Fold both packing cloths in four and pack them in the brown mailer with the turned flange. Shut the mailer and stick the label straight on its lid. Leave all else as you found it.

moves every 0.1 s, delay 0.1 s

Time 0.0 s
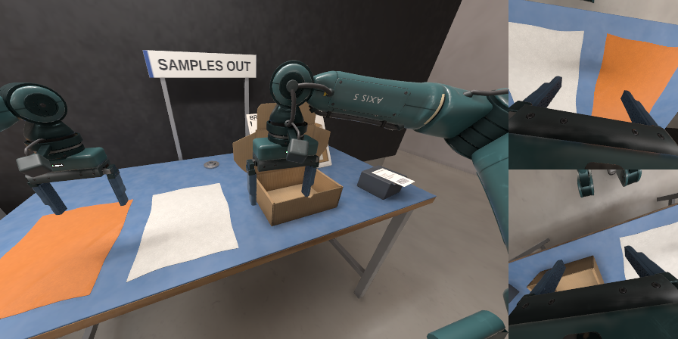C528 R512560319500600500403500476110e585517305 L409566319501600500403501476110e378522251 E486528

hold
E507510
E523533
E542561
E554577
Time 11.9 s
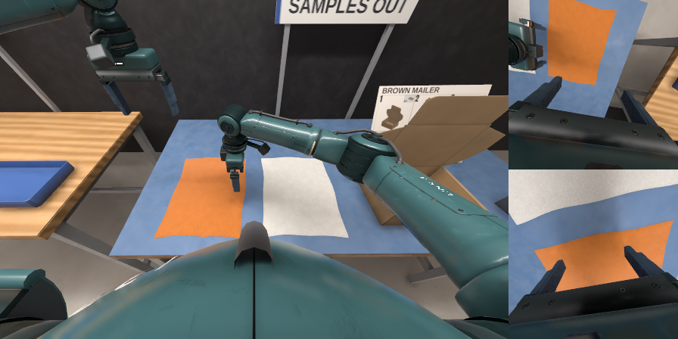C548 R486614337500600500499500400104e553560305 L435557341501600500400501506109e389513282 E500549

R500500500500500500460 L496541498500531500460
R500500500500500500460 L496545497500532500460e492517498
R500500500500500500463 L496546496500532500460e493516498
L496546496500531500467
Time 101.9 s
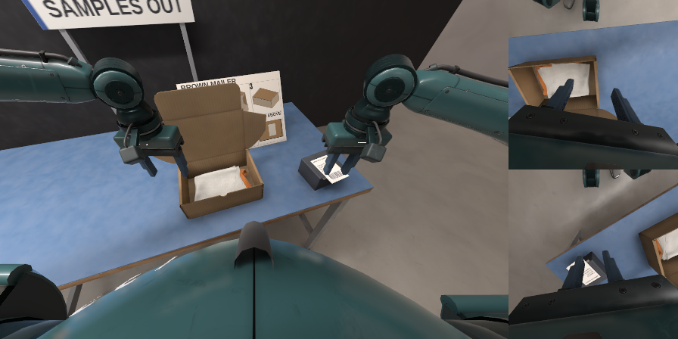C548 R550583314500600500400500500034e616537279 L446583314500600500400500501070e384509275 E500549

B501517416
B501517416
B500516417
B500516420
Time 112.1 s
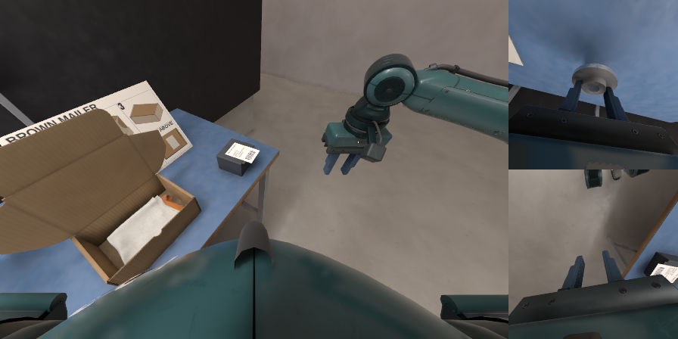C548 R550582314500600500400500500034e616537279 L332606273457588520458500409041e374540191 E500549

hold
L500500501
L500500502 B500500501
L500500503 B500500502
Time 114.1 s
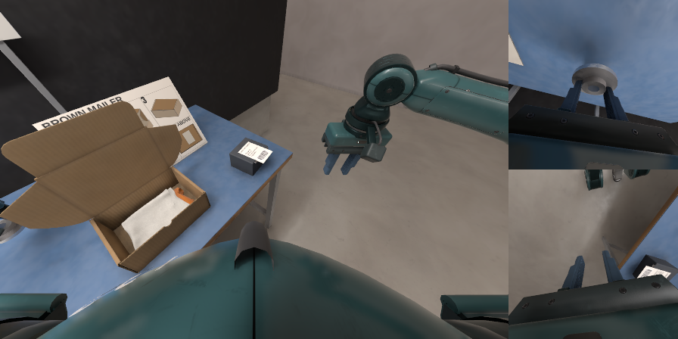C548 R550582314500600500400500500034e616537278 L336606292460588524449500414041e367539206 E500549

L506499520501504501500 B500496518
L507499521500503500500 B500496519
L507500521500504500500 B500496520
L507499523500504500500 B500496520
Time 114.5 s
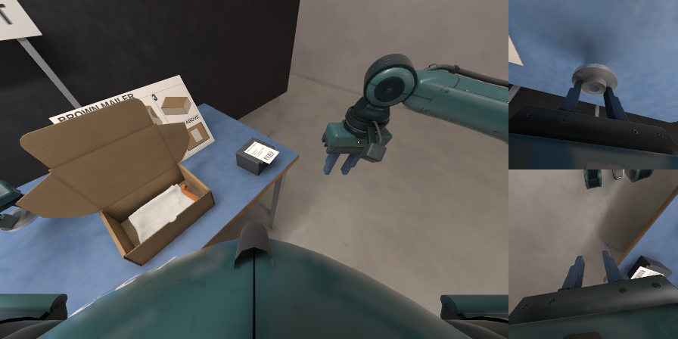C548 R550582314500600500400500500034e616537278 L338606300461588526444500417041e366539213 E500549

L508499523500504500500 B500496520
L509499524500504500500 B500495521
L509500524500505500500 B500495522
L510500524500505500500 B500495523
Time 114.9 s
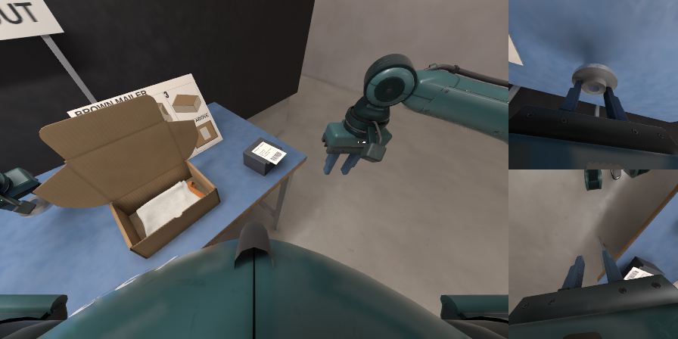C548 R550582314500600500400500500034e616537278 L342606310462588528439500420041e364539221 E500549

L510500524500504500500 B500495523
L511499525501504500500 B500495523
L512499526501505500500 B500495524
L513499526500505500500 B500495525
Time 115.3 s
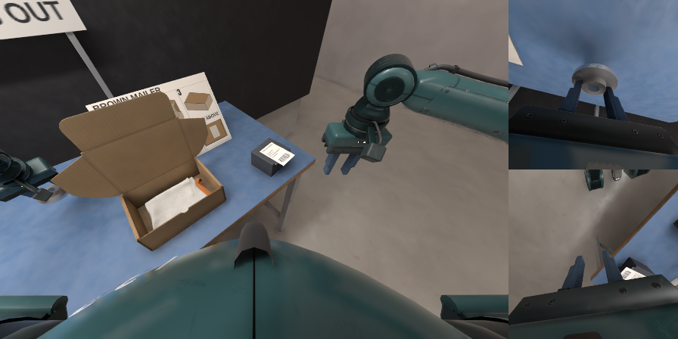C548 R550582314500600500400500500034e616537278 L346606320464588531434500425041e363539230 E500549

L513500526500505500500 B500494525
L514499526500505500500 B500494525
L514499526500505500500 B500494525
L515499526500505500500e502498524 B500495526
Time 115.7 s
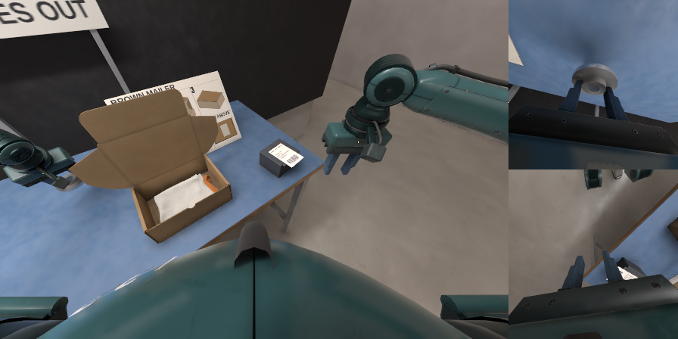C548 R550582314500600500400500500034e616537278 L352606331467588533429500430041e364539240 E500549

L515500526500506500500e503497524 B500495526
L516499525501506500500e504497523 B500495526
L517500525500505500500e505498523 B500494526
L518499525500505500500e507499524 B501494526
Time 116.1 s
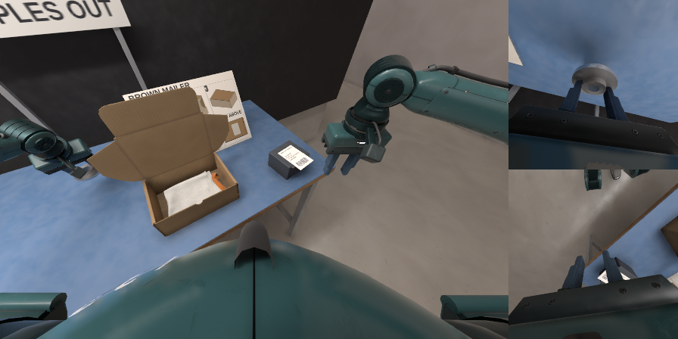C548 R550583314500600500400500500034e616537278 L358607342470588536424500435041e366538250 E500549

L518499525500505500500e508500524 B501494526
L518499525500505500500e508499523 B500494526
L518500524500505500500e509500523 B500494527
L519500523501506500500e508500522 B500494527
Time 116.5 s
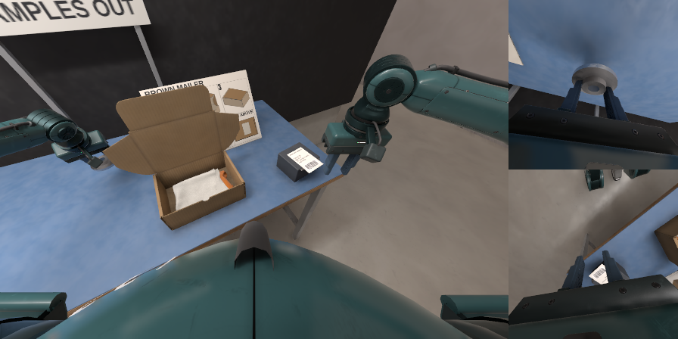C548 R550583314500600500400500500034e616537278 L366606352472588538419500441041e369538260 E500549

L519500523501506500500 B500495526
L520499523500505500500 B500495525
L520499522500505500500 B500495526
L520499522500505500500 B500494526
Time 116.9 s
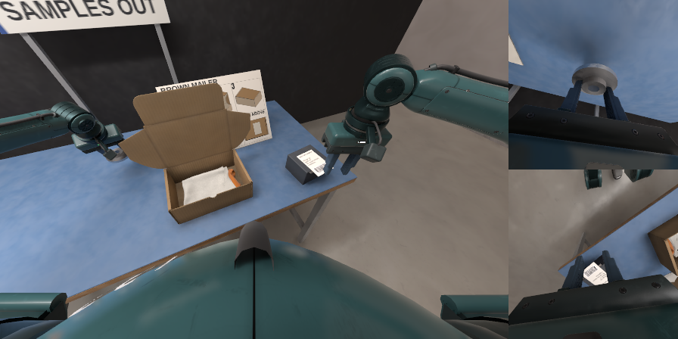C548 R550582314500600500400500500034e616537278 L374606362476588540415500448041e373538269 E500549

L520499522500505500500 B500494526
L521499521500505500500 B500494525
L521500520500505500500 B500495524
L521500519500505500500 B500495524
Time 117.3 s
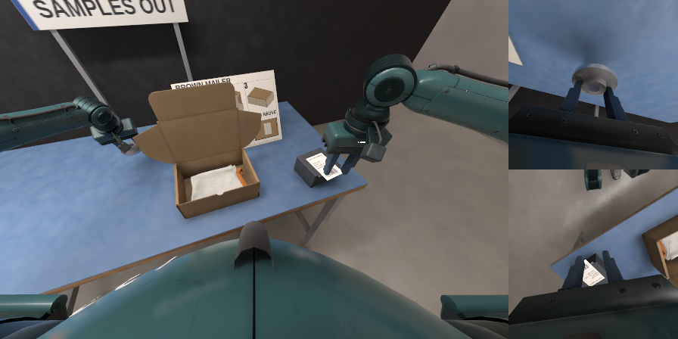C548 R550583314500600500400500500034e616537278 L383606371479588542411500454041e378538277 E500549

L521499518500505500500 B500495524
L521499518501504500500e514497516 B500495524
L520499517501504500500e514498515 B500495523
L520499517500505500500 B500495522
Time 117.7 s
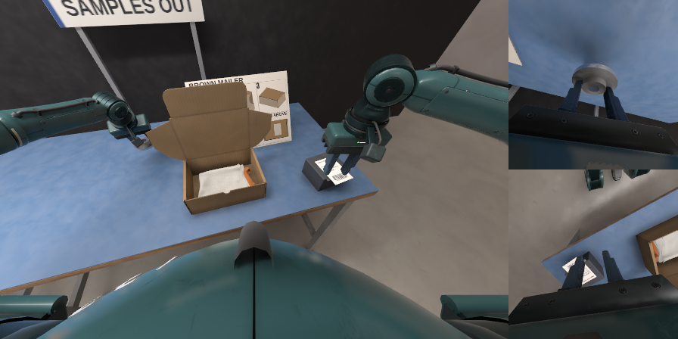C548 R550583314500600500400500500034e616537278 L392607379482588543408500460041e384539284 E500549

L520500515500505500500 B500495522
L520499515500504501500 B500495521
L519499514500504500500 B500496521
L520499514500504500500 B500496520
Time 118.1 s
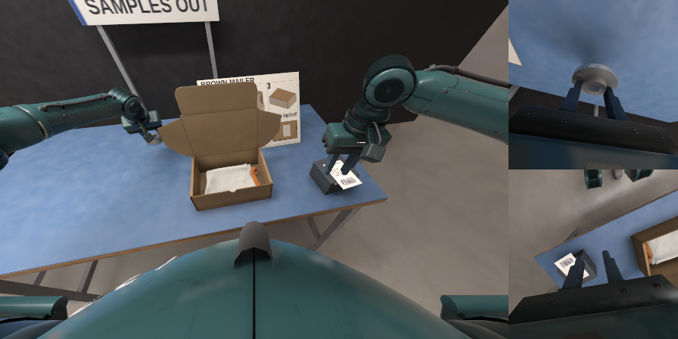C548 R550583314500600500400500500034e616537278 L400606385484588544406500466041e391540290 E500549

L518500513500504500500 B500496520
L518500512500504500500 B500496519
L517499511501503500500 B500496518
L517499510501503500500 B500496517
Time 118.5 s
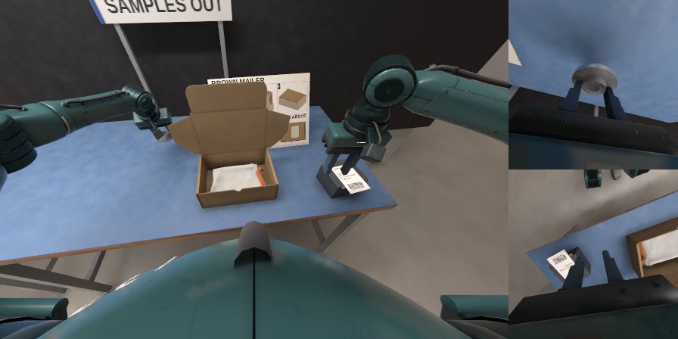C548 R550583314500600500400500500034e616537278 L408606391487588545404500472041e397541295 E500549

L517500510500503500500 B500496516
L516500510500503500500 B500497515
L515500509500503500500 B500497515
L513499508500503500500 B500497514
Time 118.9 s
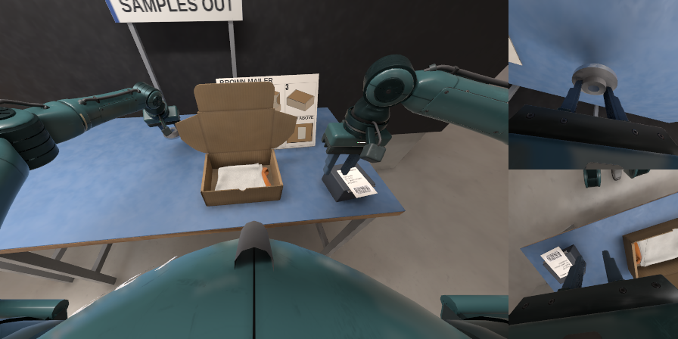C548 R550583314500600500400500500034e616537278 L414607395489588546403500476041e402542298 E500549

L513499507500503500500 B500497513
L513499506500502500500 B500497512
L512500506500502500500 B500497511
L510500506500502500500 B500498510
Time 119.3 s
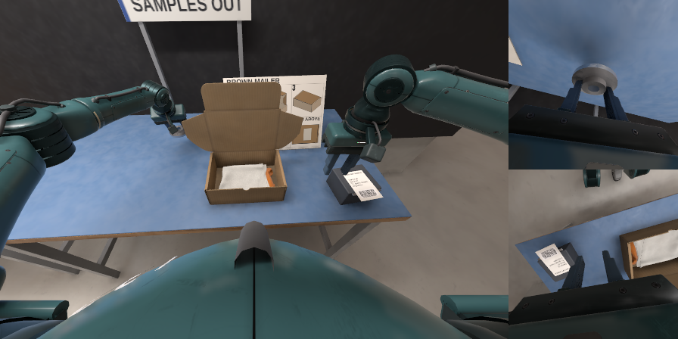C548 R550583314500600500400500500034e616537278 L420606397491588546402500479041e407543300 E500549

L510499505500502500500 B500498509
L508499504500502500500 B500498509
L508499503 B500498508
L506500503500501500500 B500499507
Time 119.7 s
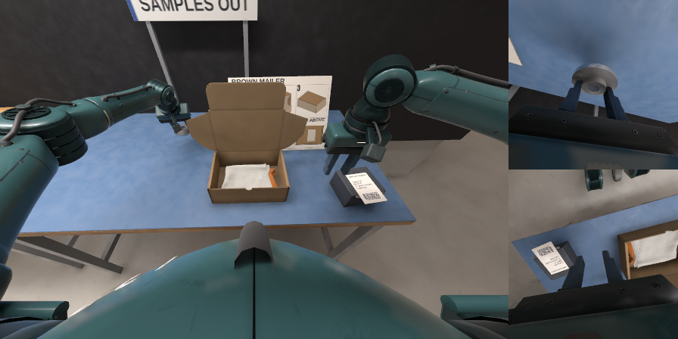C548 R550583314500600500400500500034e616537279 L424606400492588546402500482041e411544302 E500549

L505500503 B500499505
L505500502500501500500 B500499504
L504499502 B500499503
B500500502
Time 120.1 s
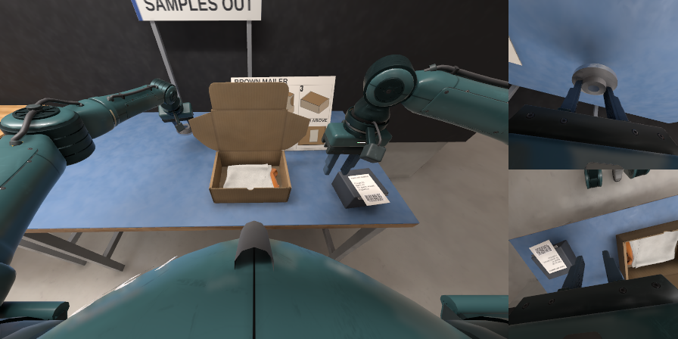C548 R550583314500600500400500500034e616537279 L426606401493588546401500483041e414544303 E500549

L501500500
L501500500
hold
hold
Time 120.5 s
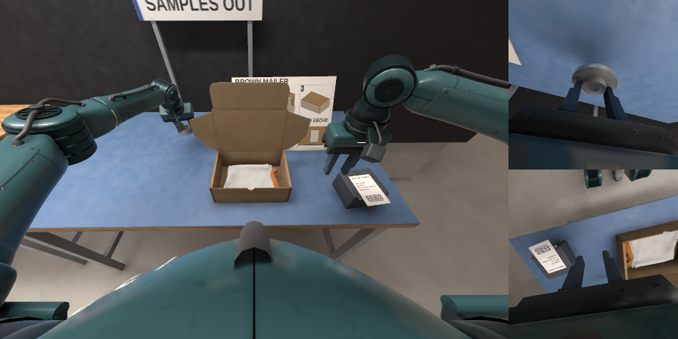C548 R550583314500600500400500500034e616537279 L426606401493588546401500483041e414545303 E500549

hold
R494493514501488501500 L498492489
R487485527503475502500 L497484476
R483481533504469503500 L493475463
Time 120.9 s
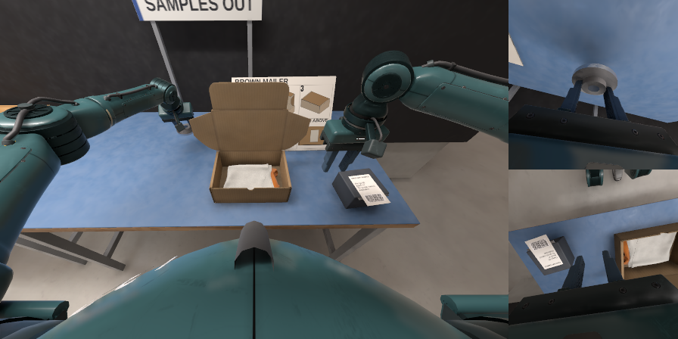C548 R549581318499600501401499489034e615536280 L426604398492588546401500483041e412544302 E500549

R484482534504469503500 L493470455499501500500
R487484535504469503500 L493466450499502500500e454477467
R488485536504469503500 L496467449498502499500e461480467
R491488538505469503500 L503473447498502499500e468484469
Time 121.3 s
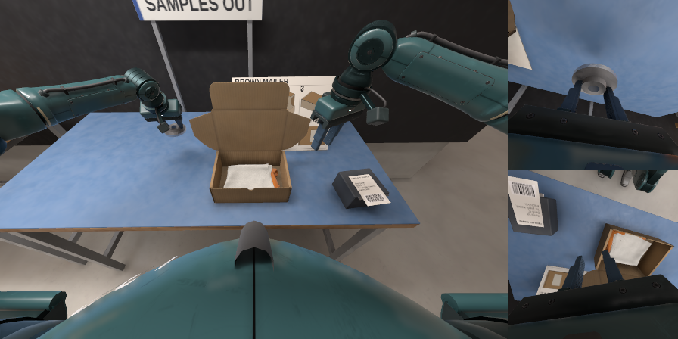C548 R543574332493600503415496447034e608535288 L423592379493588546401500485041e392535291 E500549

R495490539505469503500 L513479447498502500500e476489474
R499493540505469503500 L524489448498503500500e484493481
R501495540504469503500 L533497451498503500500e491497489
R502497540504469503500 L540503456497503500500e499498499
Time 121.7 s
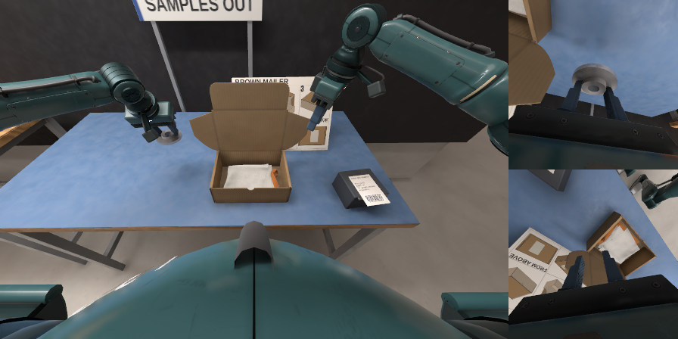C548 R541570348486599504447496415034e600534294 L430585358495589544401500489041e381530280 E500549

R503498539505469503500 L546505463e510497511
R503498533505469503500 L553506474498502499500e519497521
R503499524504471502500 L558506485498503499500e530497530
R501499513503482501500 L559506495498503500500
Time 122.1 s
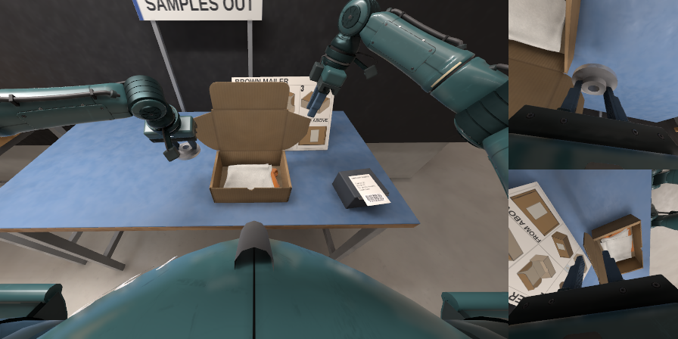C548 R542569363480598500489498401034e591533299 L450587344497591542400500492041e385529283 E500549

R501500505502493500500 L560507500498503500500
L561507502498503500500
L560507503499503499500e549502528
L559509503499503499500e551502524
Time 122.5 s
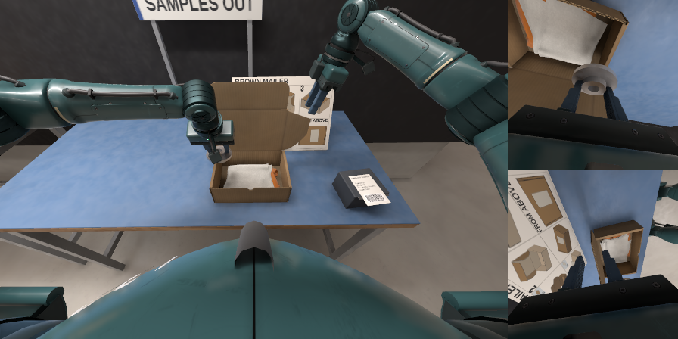C548 R542569365480598500501500400034e588533301 L475590344498592539400499496041e402529297 E500549

L556514502499503499500
L545529501
L531544502500501500500
R499500500 L514554502e518529504
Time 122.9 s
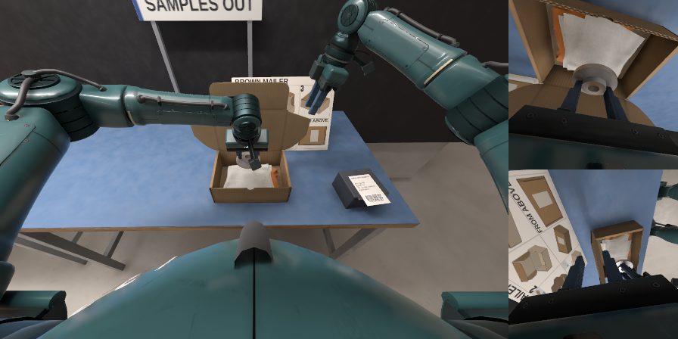C548 R542569365480598500500500400034e588533301 L496600345500593537400500499041e422533306 E500549

L504557500e511529501
L499549500e505526499
L499537500500500500519e505519499
L499520500e502511499
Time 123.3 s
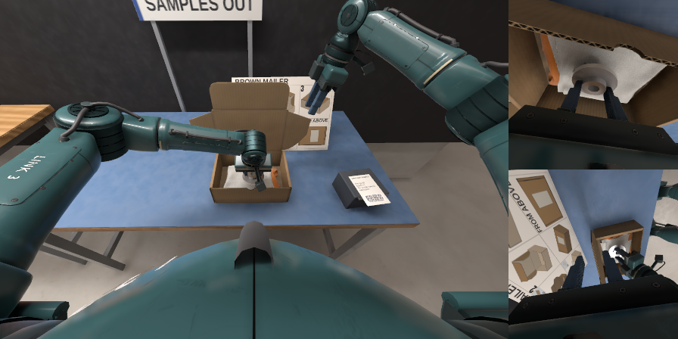C548 R542569365480598500500500400034e588533301 L498621345500593538400500499041e429545307 E500549

L499507500e499505499
Le497501499
hold
hold
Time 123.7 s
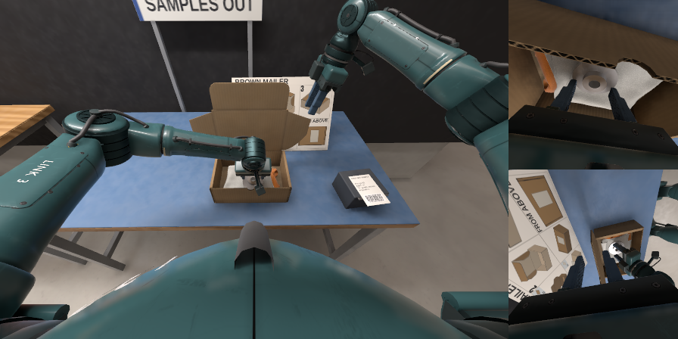C548 R542569365480598500500500400034e588533301 L498625345500593538400500499060e430548306 E500549

L500498499
L500483493
L500465486
L499456484e488475500
L496456486500501500500e487473499
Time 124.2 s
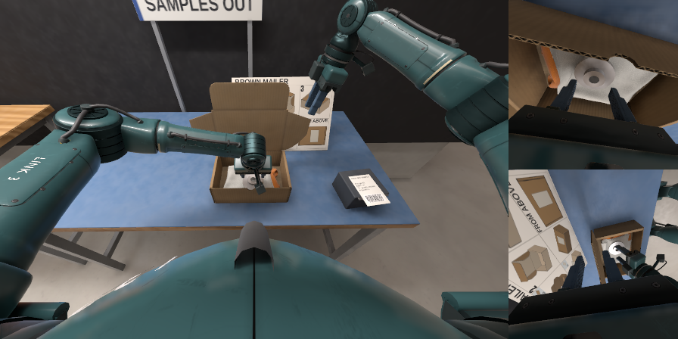C548 R542569365480598500500500400034e588533301 L498618342500593538400500499060e428545306 E500549

Re500500500 L490457491499508501500e481472496
L483460497498516502500e472474492
L475467506497524502500
L469474514497529503475
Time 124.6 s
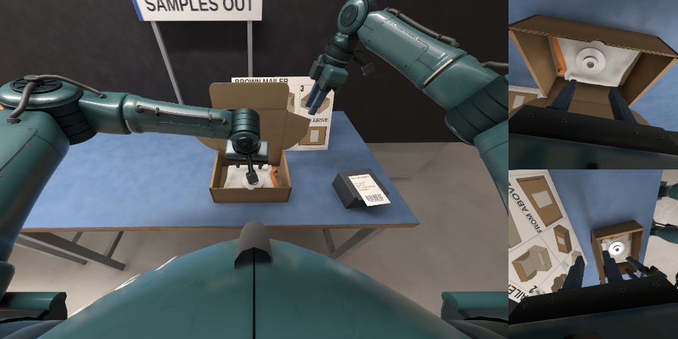C548 R542569365480598500500500400034e588533301 L494599338503593537401499511060e419533305 E500549

L467476517497532503500
L468475516497533503500
L469471513497533503500
L469469509496533504500e478490486
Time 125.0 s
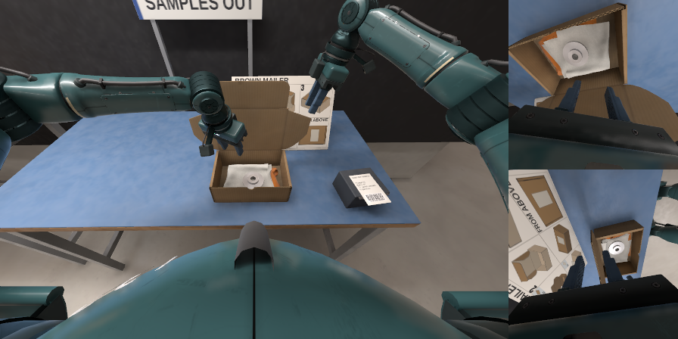C548 R542568365480598500500500400034e588532301 L481588344514595529415497552041e404528298 E500549

L467470507497533504500e483490488
L466472507497533503500
L464475509497533503500
L465477515497533503500
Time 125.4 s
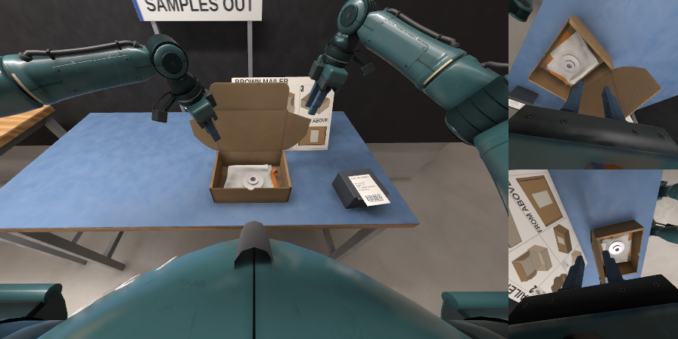C548 R542569365480598500500500400034e588533301 L467576348521596516448497585035e396526293 E500549

L471484524497532503500
L479491532497530503500
L488497532498520503500
L495501527499510502500
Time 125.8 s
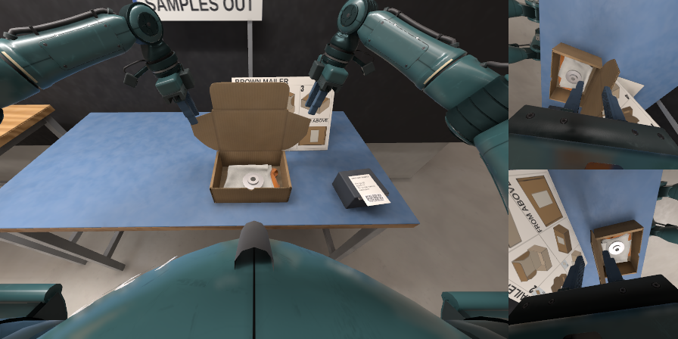C548 R542569365480598500500500400034e588533301 L455569357522597502491500600035e400526295 E500549

L498502516
hold
hold
hold
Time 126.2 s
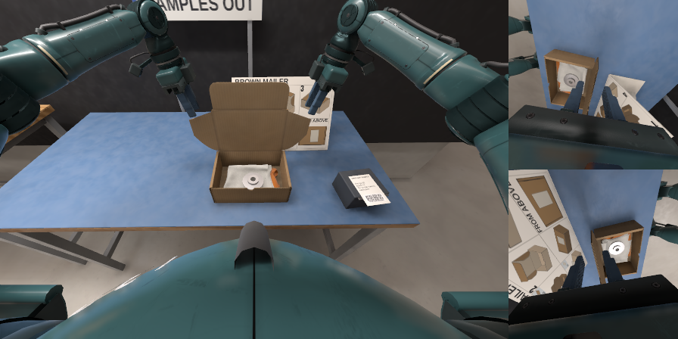C548 R542569365480598500500500400034e588533301 L454569364521598499500501600035e407526299 E500549

hold
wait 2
L500500499
hold
hold
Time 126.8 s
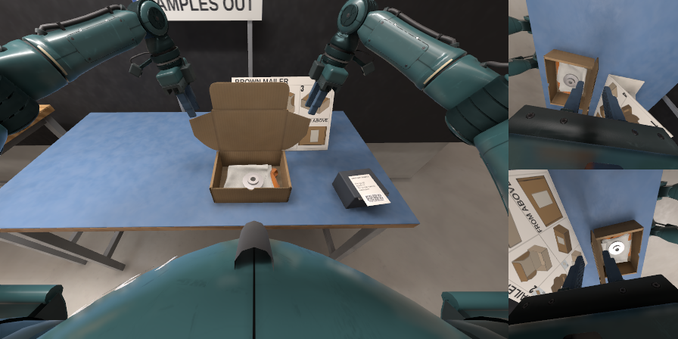C548 R542569365480598500500500400034e588533301 L454569364521598500499500600035e406526299 E500549

hold
R497510500500500500496 L502509501500500500495e500502500
R494520500 L503518501e500505501
R493526500 L504524501e500508501
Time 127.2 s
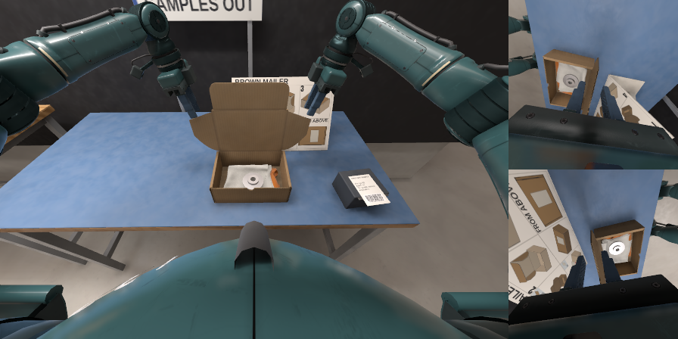C548 R541572365480598500500500400030e588533301 L454571365521598500499500600030e406527299 E500549

R493524501 L503523501
R494519500 L503519500
R495514500500500501470 L502514501501500500470
R497508500 L501507501
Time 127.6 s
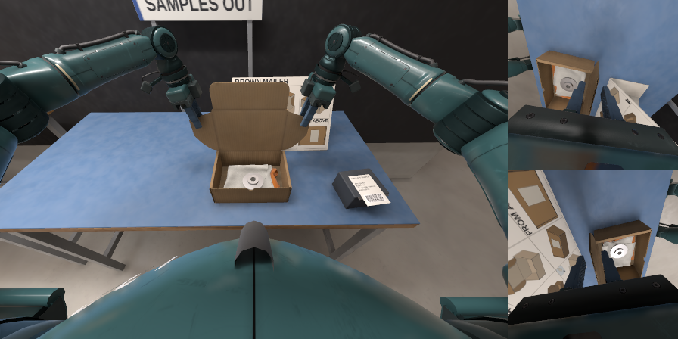C548 R539580365480598500500500400026e587538301 L455580365521598500499500600026e406530299 E500549

L500503500500500500500
hold
hold
hold
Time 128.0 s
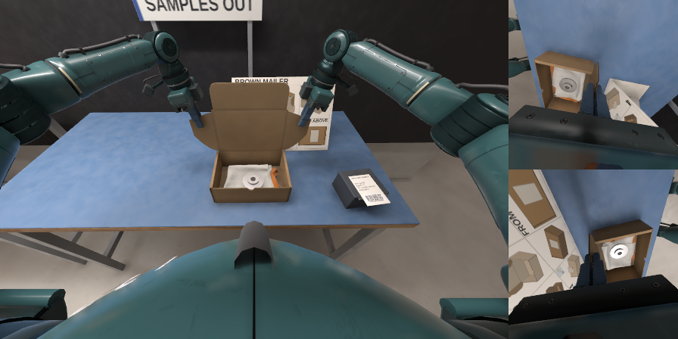C548 R538582365479598500500500400003e587539301 L456581365521598500499500600003e406531300 E500549

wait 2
R500500500501501500500
R500500498501505500500 L500500498500496500500
R500500496500511500500 L501500495500490500500
R499499492500520500500 L502500491500480500500
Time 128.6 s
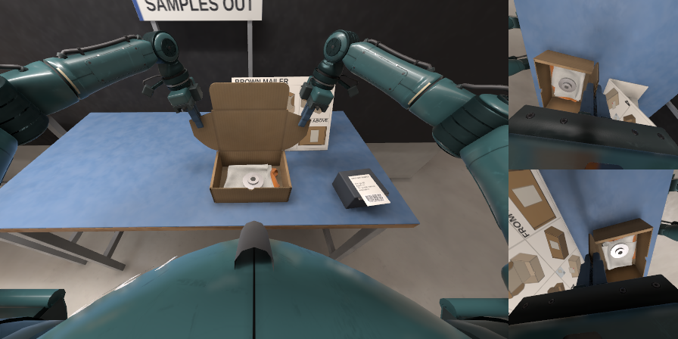C548 R538582364479598501496500400002e588539301 L456581364521598502495499600002e406531299 E500549

R498499488500527500500e516497493 L502500488500473500500
R496499486499531500500 L504500486500469500500e486493491
R494499486499533500500 L506500486499467500500
R492500487499534500500 L508500487499466500500
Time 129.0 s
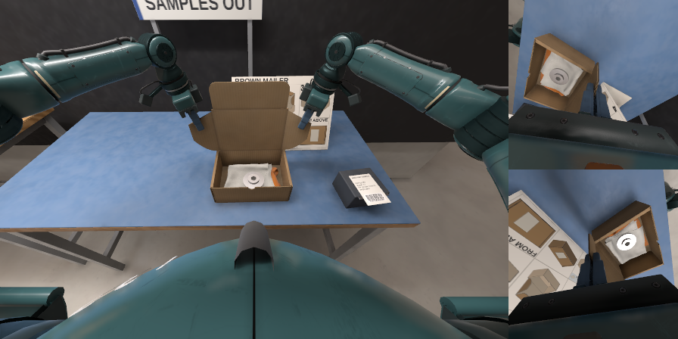C548 R537582360481598509458500409002e594539298 L457581359519598510458499591002e400530296 E500549

R491501488499534501500 L509501488500466500500
R490500489499533501500 L510500490500467500500
R489500490499532501500 L511500491500468500500e504491501
R488500491499532501500 L512501492501468500500
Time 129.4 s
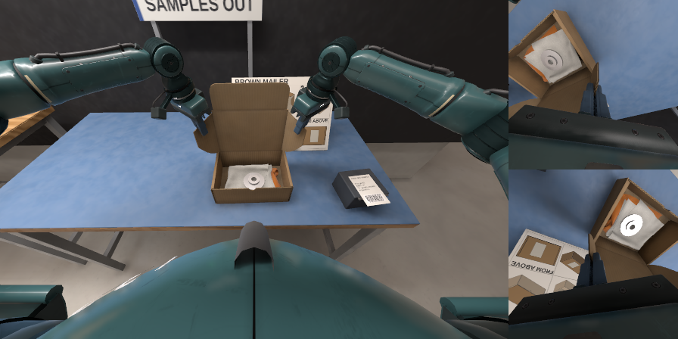C548 R533582355488598518420501439002e596538296 L460581355513598517420500560002e398528294 E500549

R488501491500531501500 L512501492502469500500
R487501490503530502500 L513502491504470499500
R487503489505529502500 L512503490507471499500
R489506487509525503500 L511506488512475498500
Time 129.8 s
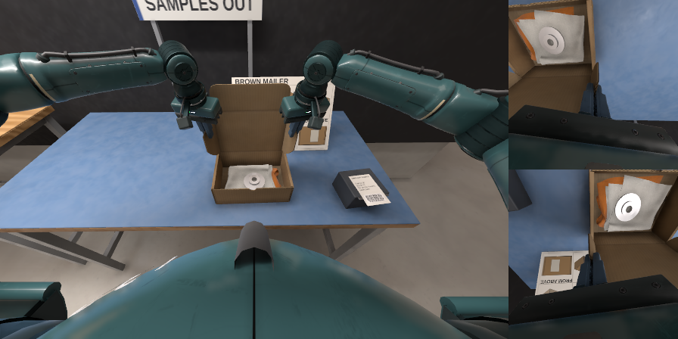C548 R529582351496597526402502480002e594538298 L465582351504597524402499520002e400525295 E500549

R491509484514520504500 L509509485516480498500e498496498
R495512481518512503500 L506512483521488498500
R497515480521506502500 L503515481523495499500
R499519480523502501500 L501519481525498499500
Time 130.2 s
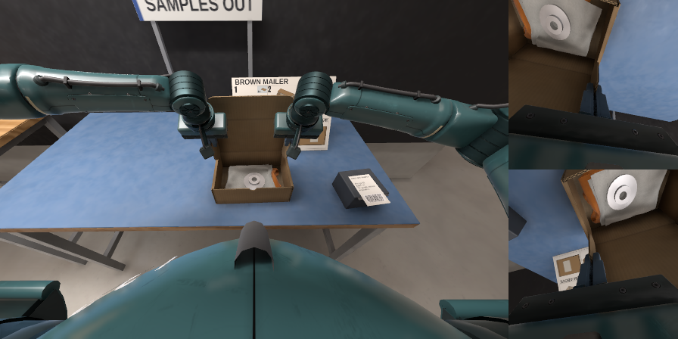C548 R526587345501587549400499505002e596541297 L468586345498588547400501496002e399524294 E500549

R500522481524500500500 L500522481526500500500
R500524483524500499500 L501524483526500500500
R500525485524500500500e498527495 L501525485526500500500e509532509
R500524489523500500500e495525497 L501525487524500499500e513534508
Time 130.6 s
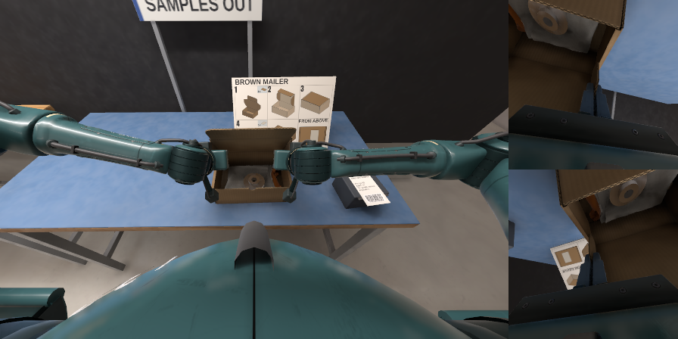C548 R526596337501564577400497505002e599550293 L468594337498564577400503495002e397532295 E500549

R500521492520500499500 L501522490520501499520e513534506
R499513495512500499500 L501515494512501499500e510521504
R499505499 Le504508501
L500501500501500500500
